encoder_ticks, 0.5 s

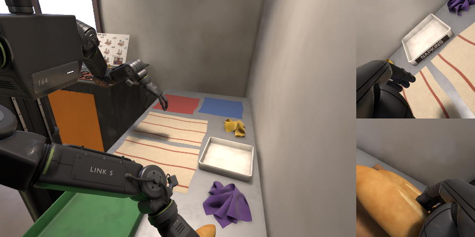R joints 76 37 -112 72 36 -48 94, 645 -282 892, 9 -4 -100, 91 -40 9, 48, tips 13 7 105, 18 68 105, 3 67 105, -11 66 102, -23 65 92. L joints -22 39 7 143 25 -81 27, 357 275 977, 0 0 -100, -100 0 0, 81, tips 13 10 103, 18 -89 104, 3 -90 105, -11 -90 102, -24 -88 86. Torso joints 829. Base. Camera 672 -529 1383, -21 85 -48, 97 26 3
2917,2471,770,2865,2453,1504,3122,48,13,7,105,18,68,105,3,67,105,-11,66,102,-23,65,92,1797,2486,2128,3679,2337,1130,2351,81,13,10,103,18,-89,104,3,-90,105,-11,-90,102,-24,-88,86,829,0,0,2048

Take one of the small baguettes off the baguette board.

2927,2470,761,3094,2369,1355,3227,33,13,20,104,18,60,104,3,63,104,-10,64,102,-23,64,92,1798,2487,2129,3682,2339,1127,2352,81,13,10,103,18,-89,104,3,-90,105,-11,-90,102,-24,-88,86,828,0,0,2048
